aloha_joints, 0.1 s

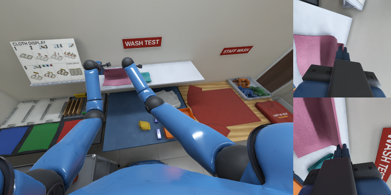R joints -25 57 52 -16 -62 -70, 827 69 1266, 75 8 -65, 65 6 76, 7. L joints 6 46 75 2 -72 87, 822 283 1265, 75 4 -66, 66 3 75, 3. Torso joints 842. Base. Head -6 52. Camera 105 -8 1761, 61 -7 -79, -11 -99 0
[0.103, 0.798, 1.316, 0.042, -1.260, 1.523, 0.03, -0.432, 1.002, 0.905, -0.278, -1.090, -1.215, 0.07, 0.842, 0.000, 0.000, 0.000, -0.106, 0.906]

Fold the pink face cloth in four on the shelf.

[0.102, 0.778, 1.331, 0.042, -1.241, 1.522, 0.01, -0.437, 0.976, 0.931, -0.291, -1.077, -1.209, 0.00, 0.842, 0.000, 0.000, 0.000, -0.105, 0.908]
